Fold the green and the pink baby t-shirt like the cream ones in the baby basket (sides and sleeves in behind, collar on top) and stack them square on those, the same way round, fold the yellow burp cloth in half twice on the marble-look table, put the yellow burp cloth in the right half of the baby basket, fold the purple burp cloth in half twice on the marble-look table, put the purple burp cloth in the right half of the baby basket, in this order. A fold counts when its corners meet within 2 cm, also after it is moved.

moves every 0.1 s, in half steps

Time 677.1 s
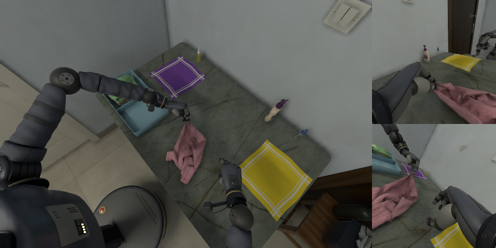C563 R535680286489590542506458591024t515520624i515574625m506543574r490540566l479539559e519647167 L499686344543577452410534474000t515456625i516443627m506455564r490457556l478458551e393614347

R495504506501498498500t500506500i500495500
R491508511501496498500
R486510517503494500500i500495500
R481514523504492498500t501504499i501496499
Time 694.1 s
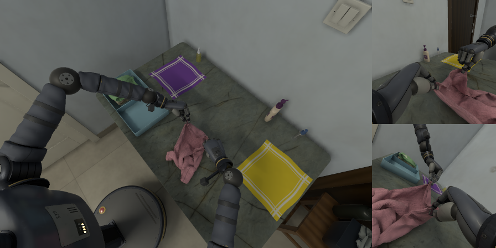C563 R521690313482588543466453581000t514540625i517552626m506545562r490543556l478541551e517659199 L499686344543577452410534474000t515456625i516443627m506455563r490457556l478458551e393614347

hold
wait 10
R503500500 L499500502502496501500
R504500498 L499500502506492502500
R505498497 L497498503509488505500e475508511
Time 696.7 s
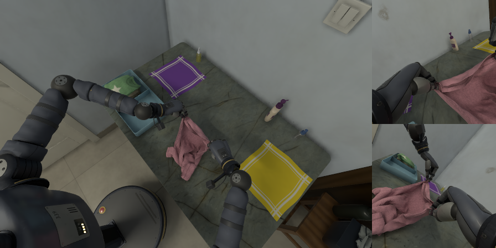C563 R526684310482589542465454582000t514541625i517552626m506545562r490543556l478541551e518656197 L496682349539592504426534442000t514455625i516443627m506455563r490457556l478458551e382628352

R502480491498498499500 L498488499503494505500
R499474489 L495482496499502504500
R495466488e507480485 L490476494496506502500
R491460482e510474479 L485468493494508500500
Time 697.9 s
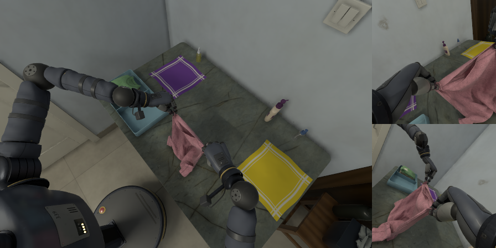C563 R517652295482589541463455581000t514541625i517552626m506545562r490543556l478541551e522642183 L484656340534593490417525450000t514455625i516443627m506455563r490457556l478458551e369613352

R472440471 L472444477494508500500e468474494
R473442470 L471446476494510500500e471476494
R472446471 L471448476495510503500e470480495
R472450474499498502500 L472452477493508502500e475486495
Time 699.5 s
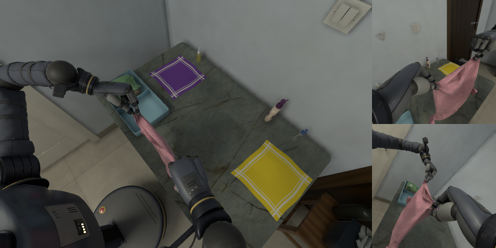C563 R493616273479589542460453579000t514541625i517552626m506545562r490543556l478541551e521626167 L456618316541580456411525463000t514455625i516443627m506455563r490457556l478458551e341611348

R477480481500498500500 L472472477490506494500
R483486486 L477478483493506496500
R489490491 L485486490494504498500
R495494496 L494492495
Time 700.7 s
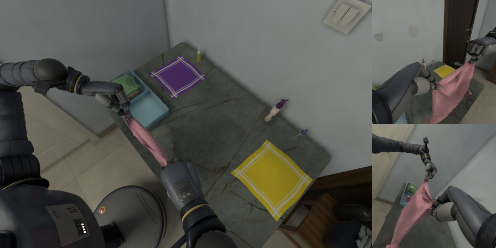C563 R489613270479589541460454579000t514541625i517553626m506545562r490543556l478541551e520624166 L452613313542576450410526465000t514455625i516443627m506455563r490457556l478458551e337612346

hold
hold
hold
hold
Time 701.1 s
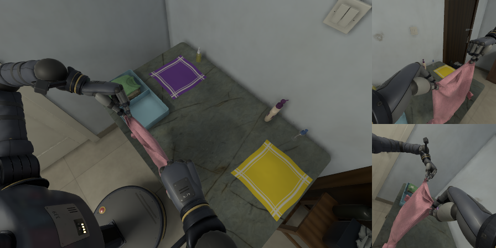C563 R489613270479589541460454579000t514541625i517553626m506545562r490543556l478541551e520625166 L452613313542576450410526465000t514455625i516443627m506455563r490457556l478458551e337612346

hold
hold
hold
hold
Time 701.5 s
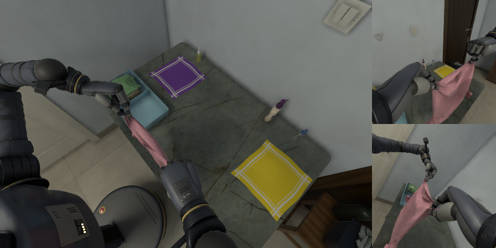C563 R489613270479589541460454579000t514541625i517553626m506545562r490543556l478541551e520625166 L452613312542576450410526465000t514455625i516443627m506455563r490457556l478458551e337612346

hold
hold
hold
hold
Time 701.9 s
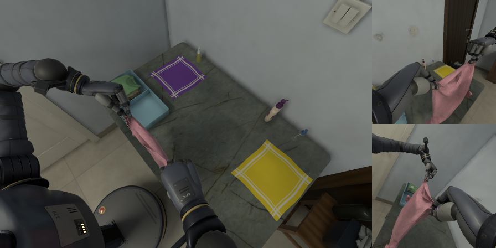C563 R489613270479589541460454579000t514541625i517553626m506545562r490543556l478541551e520625166 L452613312542576450410526465000t514455625i516443627m506455563r490457556l478458551e337612346

hold
hold
hold
hold
hold
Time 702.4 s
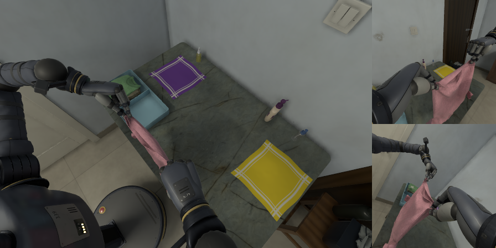C563 R489613270479589541460454579000t514541625i517553626m506545562r490543556l478541551e520624166 L452613312542576450410526465000t514455625i516443627m506455563r490457556l478458551e337612346

R501508498 L499508502
R501518498503500500500e496504486 L499518502500500503500
R503530500 L500530503499502504500
R506536502 L503538505499502504500
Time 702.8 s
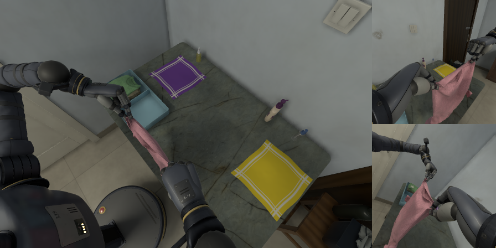C563 R490617270479588543460453578000t514541625i517553626m506545562r490543556l478541551e519626164 L452617313540577450410524465000t514455625i516443627m506455563r490457556l478458551e337613347

R509542505 L506544508498500506500
R511546509 L509546511498500506500
R514544512499498502500 L512542513498500506500
R517538514i509457471 L518536515499500507500
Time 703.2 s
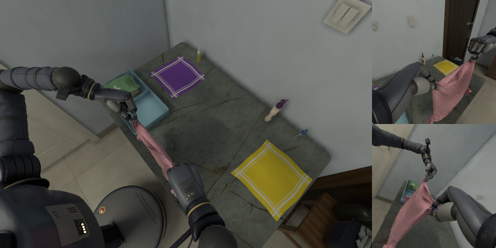C563 R492627272478588542460453578000t514541625i517553626m506545562r490543556l478541551e519630163 L454627315537577448409520465000t514455625i516442627m506455563r490457556l478458551e338616347

R523532519499500502500 L524532521500500506500
R529530524 L529530524500500506500
R535528530500500503500 L535528530499498507500e532492509
R538526532500500503500 L538526532499498507500e535490508
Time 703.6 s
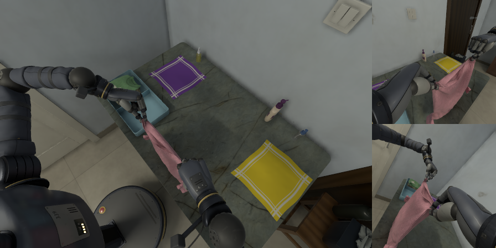C563 R498634277477588542460452578000t514541625i517553626m506545562r490543556l478541551e520634167 L460634320533579448408515465000t514455625i516442627m506455563r490457556l478458551e344616349

R540526534499500502500 L540526534500500506500
R540526534499500502500e505508531 L540528534500500506500
R535528532499500502500e505504528 L537528534499500507500
R534530531499500502500e504512529 L534528531499500507500
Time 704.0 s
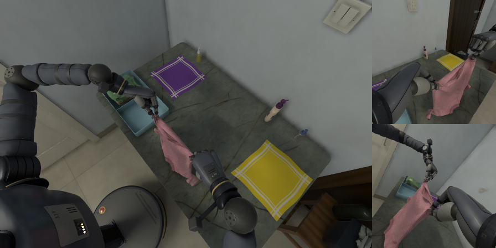C563 R507640284475588541461452579000t514541625i517553626m506545562r490543556l478541551e522636173 L469640328529580448407510465000t514455625i516442627m506455563r490457556l478458551e353615351

R534530528e502518528 L534528528500498506500
R532530527502502501500e502514525 L532528527502498504500
R531532526 L531532526500500506500
R531532526 L531532526500500506500
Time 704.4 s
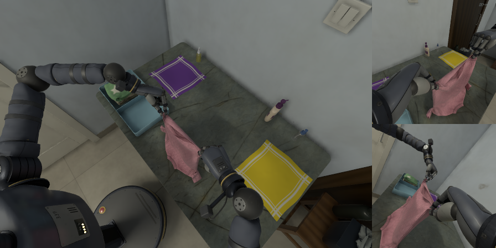C563 R514647291474588541462452579000t514541625i517553626m506545562r490543556l478541551e522640180 L476647334525582448407506464000t514455625i516442627m506455563r490457556l478458551e361617353

R531532526500502500500 L531532526500500506500
R529532524500502503500 L531532526500500506500
R529534524 L531532526500500506500
R529534524 L531534526500498506500e537508500
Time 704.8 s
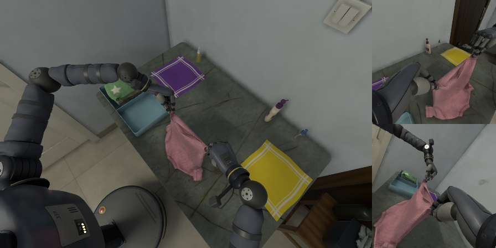C563 R521654296473587541463451579000t514541625i517553626m506545562r490543556l478541551e522643186 L483654340521583448406502465000t514455625i516442627m506455563r490457556l478458551e370619353

R529534527500502500500 L529534524502498504500e535504498
R529534524502502501500 L529534524502500504500
R529536524502502501500 L529534524500500506500
R529536524 L529536524500500506500
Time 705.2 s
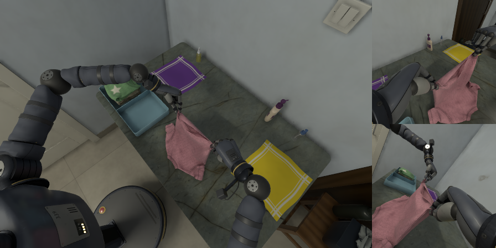C563 R527662302473587542464450579000t514541625i517553626m506545562r490543556l478541551e521647193 L489662346518584448407498464000t514455625i516442627m506455563r490457556l478458551e378622352

R529536524500502500500 L529536524500500506500
R528534523 L528536526500500506500
R524532521502502501500 L526532522
R521528518 L521528518500498503500
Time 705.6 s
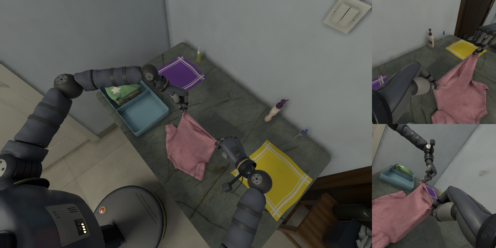C563 R533670307472586543466450579000t514541625i517553626m506545562r490543556l478541551e519650201 L495670351515584448407495465000t514455625i516442627m506455563r490457556l478458551e387626351

R515520513 L515520513502498504500
R509514511 L511512509
L505506504
hold
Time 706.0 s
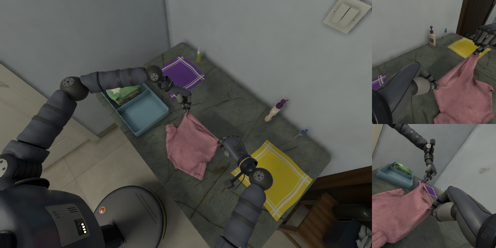C563 R536673310472586543466450579000t514541625i517553626m506545562r490543556l478541551e518651205 L498673353514585449407493464000t514455625i516442627m506455563r490457556l478458551e391628350

hold
R501500498
L500500500
R500500500
hold
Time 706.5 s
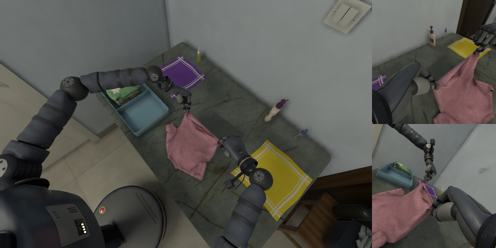C563 R536673310473586543466450579000t514541625i517553626m506545562r490543556l478541551e518651205 L498673353514585449407493464000t514455625i516442627m506455563r490457556l478458551e391628350

hold
hold
hold
hold
hold
hold
hold
hold
hold
hold
hold
hold
hold
Li510547470
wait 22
R498500499 L498500499
R497500497e504494495 L497500497 B502500500
R495500496 L495500496 B503500500
R494498495 L494500495 B504500500
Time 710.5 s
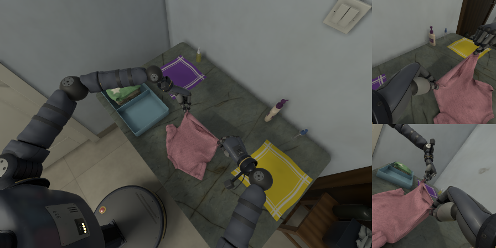C563 R536673310473586543466450579000t514541625i517553626m506545562r490543556l478541551e519650205 L498673353514585449407493464000t515455625i516442627m506455563r490457556l478458551e391628351

R494500492 L491500495 B505500500
R492500491 L491498492 B506500500
R489500491 L489498491e489492504 B507500500
R486500488 L488500490e486492504 B508500500
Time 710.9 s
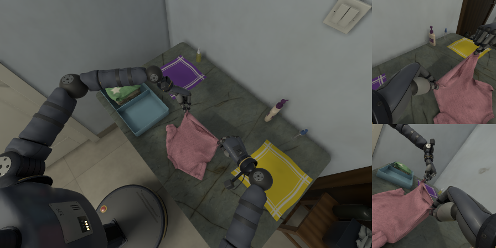C563 R536673310473586543466450579000t514541625i517553626m506545562r490543556l478541551e522651203 L498673353514585449407493464000t515455625i516442627m506455563r490457556l478458551e390627353

R488500487 L486500488e486490504 B509500500
R485500487 L485500487 B510500500
R483500486 L483498486 B511500500
R482500485 L482500485 B511500500
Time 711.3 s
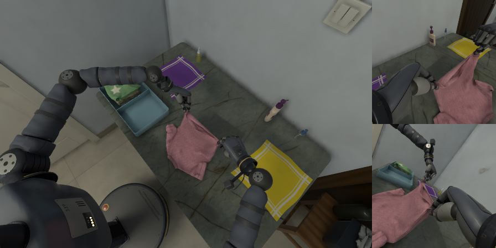C563 R536673309473586543466450579000t514541625i517553626m506545562r490543556l478541551e525652201 L498673353514585449407493464000t515455625i516442627m506455563r490457556l478458551e389625357

R482500485 L482500485 B512500500
R481498482 L481498482 B513500500
R481500482 L479500482499502502500 B514500500
R479500482 L479502482 B514500500
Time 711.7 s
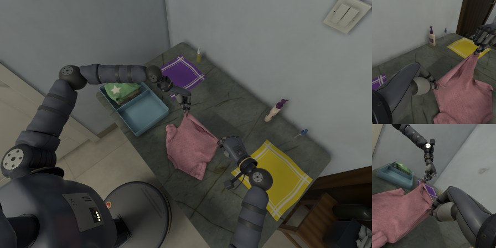C563 R536673309473586543466450579000t514541625i517553626m506545562r490543556l478541551e530653199 L498673353513585449407493464000t515455625i516442627m506455563r490457556l478458551e389625361

R477500481 L477500481 B515500500
R476498479e500498472 L477498478 B515500500
R477500478e502492470 L476500479 B516500500
R475500477 L476500479 B516500500
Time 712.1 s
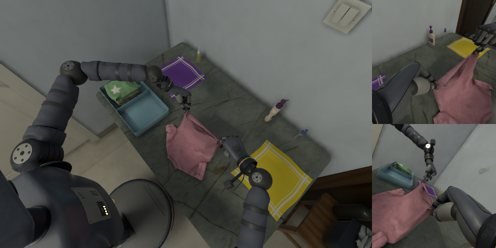C563 R535673309473586543466450579000t514541625i517553626m506545562r490543556l478541551e535652196 L497673353513585449407493465000t515455625i516442627m506455563r490457556l478458551e389624367

R476500479 L476500479 B516500500
R476500479 L475500477 B516500500
R475500477 L474500478e474486499 B517500500
R475500477 L474498478e474488499 B517500500
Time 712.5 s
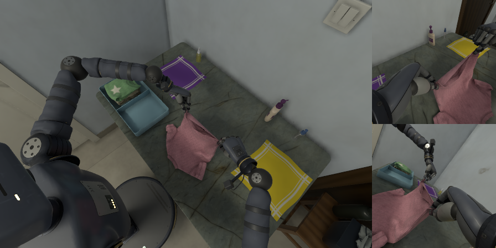C563 R535673309473586543466450579000t514541625i517553626m506545562r490543556l478541551e540652195 L497673353513585449407493465000t515455625i516442627m506455563r490457556l478458551e388622371

R474500478 L475498477 B517500500
R474500478 L475500477 B517500500
R474500478 L474500478 B517500500
R474498478 L474500478 B516500500
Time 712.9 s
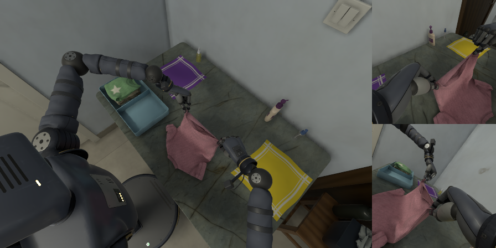C563 R535673309473586543466450579000t514541625i517553626m506545562r490543556l478541551e545652194 L497673353513585448407493465000t515455625i516442627m506455563r490457556l478458551e389621376

R477498478 L476500479 B516500500
R477500478 L476500479 B516500500
R476500479 L476500479 B516500500
R477500481 L478500479 B515500500
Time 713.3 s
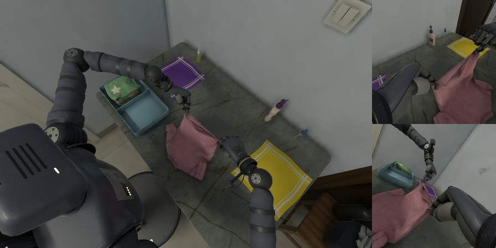C563 R535673309473586543466450579000t514541625i517553626m506545562r490543556l478541551e549651193 L497673353513585449407493465000t515455625i516442627m506455563r490457556l478458551e389621381

R477500481 L480500480e481490497 B514500500
R480500480 L480500480e481490497 B514500500
R480500480 L479498482 B513500500
R482500485 L480500483 B512500500
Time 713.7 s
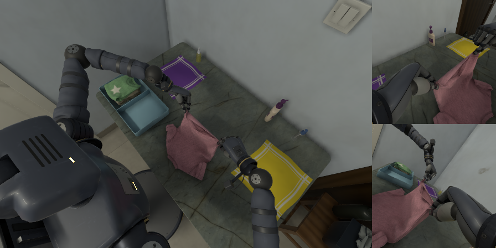C563 R535673309473586543466450579000t514541625i517553626m506545562r490543556l478541551e552650192 L497673353513585448407493464000t515455625i516442627m506455563r490457556l478458551e390620384

R480500486 L482500485500500500500 B512500500
R483498486 L483500486 B511500500
R486500486e497486485 L485500487 B510500500
R485500487e498488487 L486500486 B509500500
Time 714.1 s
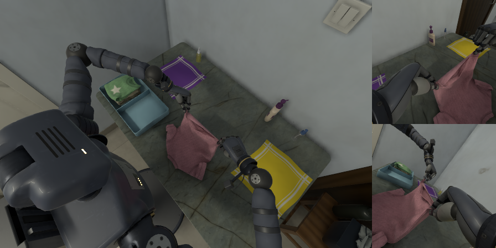C563 R535673309473586543466450579000t514541625i517553626m506545562r490543556l478541551e555648192 L497673353513585448407493464000t515455625i516442627m506455563r490457556l478458551e390620387

R486498488 L486500488 B509500500
R488500490 L488500490 B508500500
R492500491 L491500492 B506500500
R492500494 L492500494 B505500500
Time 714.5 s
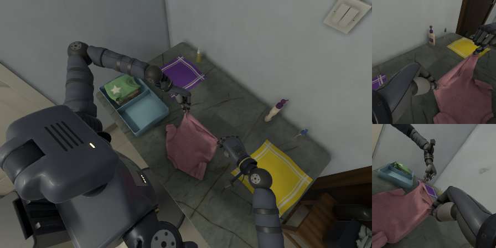C563 R535673309473586543466450579000t514541625i517553626m506545562r490543556l478541551e557647192 L497673353513585448407493464000t515455625i516442627m506455563r490457556l478458551e390621389

R492498494 L492498494 B504500500
R495500496 L495498496 B504500500
R497500497 L497500497
hold
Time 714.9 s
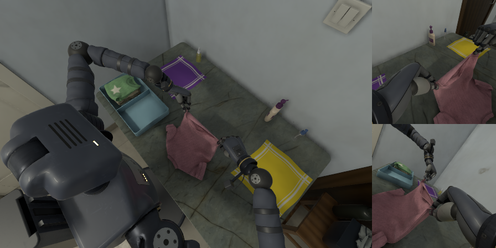C563 R535673309473586543466450579000t514541625i517553626m506545562r490543556l478541551e558647192 L498673353513585449407493464000t515455625i516442627m506455563r490457556l478458551e391621390

hold
hold
hold
L500500500
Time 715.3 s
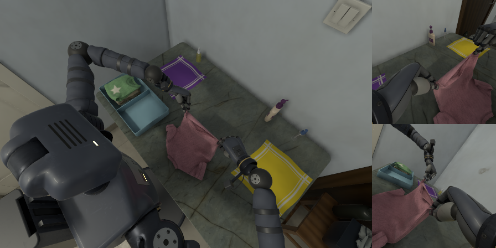C563 R535673309473586543466450579000t514541625i517553626m506545562r490543556l478541551e558647192 L497673353513585448407493464000t515455625i516442627m506455563r490457556l478458551e391621390

hold
hold
hold
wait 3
R505504504 L505504504
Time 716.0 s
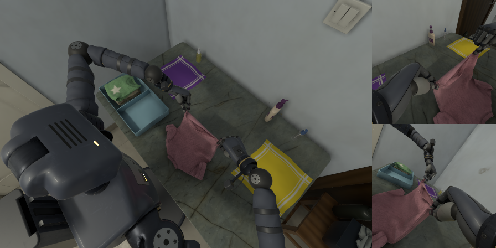C563 R535673309473586543466450579000t514541625i517552626m506545562r490543556l478541551e558647192 L497673353513585448407493464000t515455625i516442627m506455563r490457556l478458551e391621389

R511508509 L511508509
R518514515 L518514515500500503500
R523520519 L524518521499500504500
R528524523499502502500 L529522524499500504500
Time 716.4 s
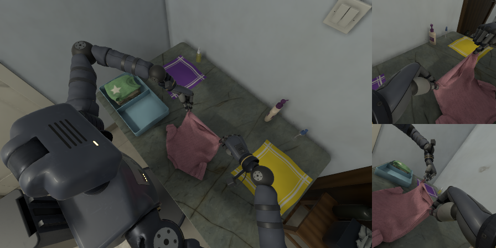C563 R539676312473586543466449579000t513541625i517553626m506545562r490543556l478541551e558650195 L501676356512585448407491465000t515455625i516442627m506455563r490457556l478458551e395621390

R531526526 L532526527500500503500
R531526529 L534526528502500504500
R532526530 L532528527
R534526528500502500500 L532526527499498504500
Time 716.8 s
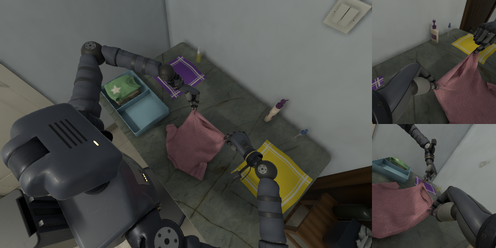C563 R546682319472586543467450580000t513541625i517553626m506545562r490543556l478541551e560654202 L508682362509585448407489465000t515455625i516442627m506455563r490457556l478458551e403623392

R532526527 L532526530499498504500e540504502
R532526527 L532526530500500503500
R532526527500502500500 L532526527502500504500
R532526527e504510532 L532526527502500504500
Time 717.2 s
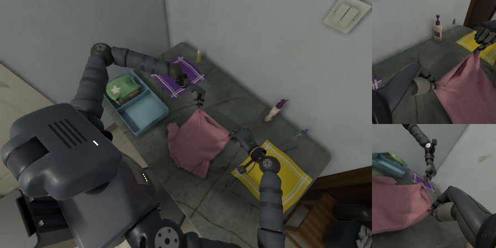C563 R553688325472586543468450580000t513541625i517553626m506545562r490543556l478541551e560658209 L515688368506585448408485464000t515455625i516442627m506455563r490457556l478458551e412625392

R532526527 L532526527500500503500
R532526527500502500500 L534526528499500504500
R531528529 L532526530500500506500
R531526529 L532528527500500506500
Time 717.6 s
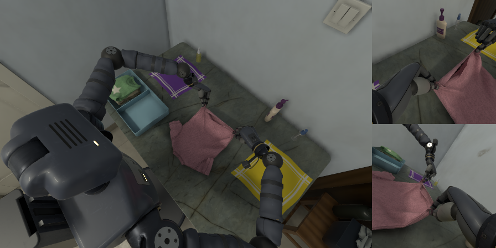C563 R560694331472586543469450581000t513541625i517553626m506545562r490543556l478541551e560662217 L523694375503585448408482465000t515455625i516442627m506455563r490457556l478458551e421630392

R532526527500502500500 L532528527
R532526527 L532526527500500503500e546514492
R531526529498502499500 L534526528500500506500
R534526528e495504546 L534526528500500506500
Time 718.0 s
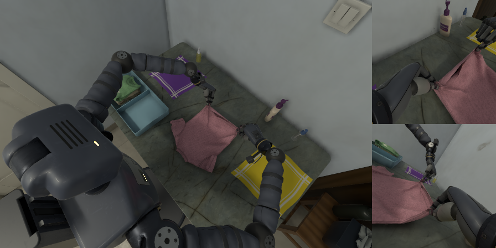C563 R567700337473586543470450581000t513542625i517552626m506545562r490543556l478541551e559665227 L530700381500585448409478465000t515455625i516442627m506455563r490457556l478458551e431634390

R534526528500502500500i509457471e493502546 L531528529500500506500
R531528529500504500500 L531528529500500506500
R529528527 L532528527
R529524524 L529524524500500503500
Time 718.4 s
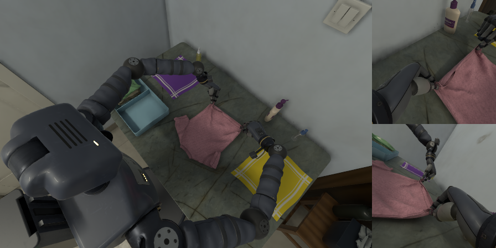C563 R574706344473586543471450582000t513542625i517552626m506545562r490543556l478541551e557666238 L537706387496585447409475466000t515455625i516442627m506455563r490457556l478458551e442639385

R524520521 L524522521502500504500
R518514515501502498500 L518516515502498504500
R512510510 L512510510
L506504505
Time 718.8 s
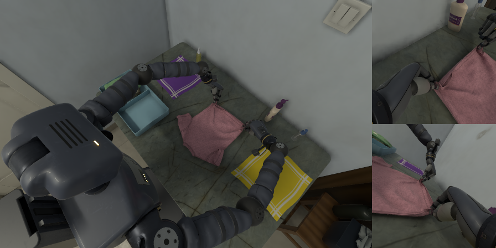C563 R579710347474586544471450582000t513542625i517552626m506545562r490543556l478541551e555667246 L541710391495585448410473465000t515455625i516442627m506455563r490457556l478458551e449643381

R502500501
hold
hold
R500502500 L502502504499502502500
R502506501 L503506505
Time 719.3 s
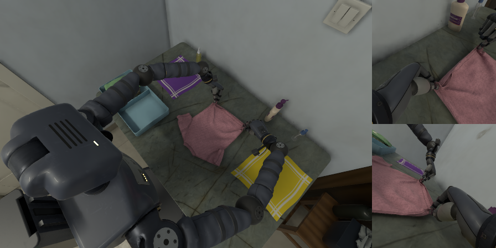C563 R579710347474586544471450582000t513542625i517552626m506545562r490543556l478541551e555667247 L541710391494585447410472465000t515455625i516442627m506455563r490457556l478458551e451644380

R502508501499500502500 L506508505499500504500
R502506501 L504506508
R502504501 L505506507500500503500
R502504501 L503506505499500502500
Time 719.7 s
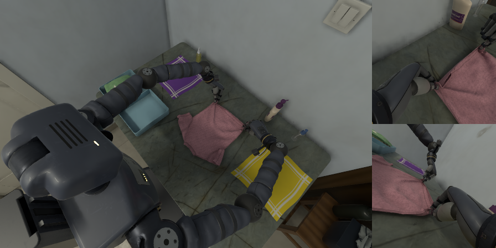C563 R579712348473586543472450582000t513542625i517552626m506545562r490543556l478541551e555667248 L542712393492584447411470466000t515455625i516442627m506455563r490457556l478458551e455645377

L503504503499500502500
hold
R500500500
hold
